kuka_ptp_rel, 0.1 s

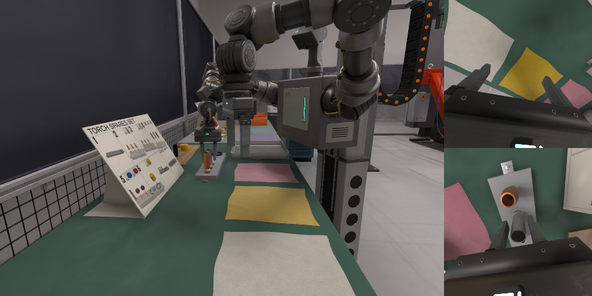R joints 111 6 -113 98 -67 18 -70, 506 -55 73, 0 0 -100, 95 -32 0, 40. L joints -40 139 44 101 -74 33 140, 504 384 216, 0 0 -100, 0 -100 0, 110. Torso joints 676. Base. Camera 667 945 349, -21 -95 -23, -97 22 -3

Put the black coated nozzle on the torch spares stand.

R: PTP_REL {A1 0.59, A2 0.06, A3 0.33, A4 0.05, A5 -0.31, A6 0.60, A7 0.01}
L: PTP_REL {A1 0.02, A2 -0.03, A3 0.01, A4 0.06, A5 0.00, A6 -0.02, A7 0.03}
